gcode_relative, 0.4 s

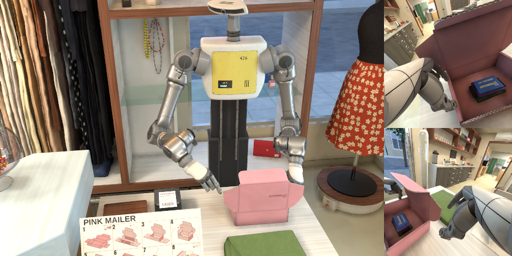R 578 -134 202, -7 47 -88, 86 47 18, 38, tips 12 13 134, 16 88 135, 6 47 80, -11 43 72. L 496 184 90, 2 -34 -94, -99 -12 2, 37, tips 13 -14 134, 17 -86 135, 7 -47 79, -11 -44 69. Base. Camera 1850 -230 1118, -89 1 -45, 2 100 -3

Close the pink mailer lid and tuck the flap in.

T1 G91 G1 X-0.3 Y6.8 Z-31.0 A-3.9 B8.3 C-8.6 S38.2
T2 G91 G1 X0.0 Y0.0 Z0.0 A0.0 B0.0 C0.0 S37.7
